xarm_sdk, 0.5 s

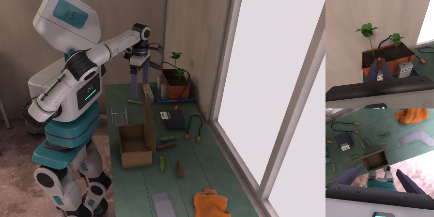R 367 64 431, 0 0 -100, 0 -100 0, 128. L 239 829 181, 87 29 -40, 32 -95 0, 14. Base. Camera 750 -995 1052, -21 81 -54, 96 28 6
right.set_servo_cartesian([366.8, 63.7, 430.7, -179.9, -0.1, 0.0])
right.set_gripper_position(850)
left.set_servo_cartesian([238.7, 828.9, 181.1, -180.0, -66.3, 18.6])
left.set_gripper_position(94)
base.move(0.0, 0.0, 0.0)

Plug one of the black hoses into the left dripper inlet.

right.set_servo_cartesian([366.9, 63.4, 430.6, -179.9, 0.0, 0.0])
left.set_servo_cartesian([234.6, 850.5, 140.5, -180.4, -70.1, 19.9])
left.set_gripper_position(0)
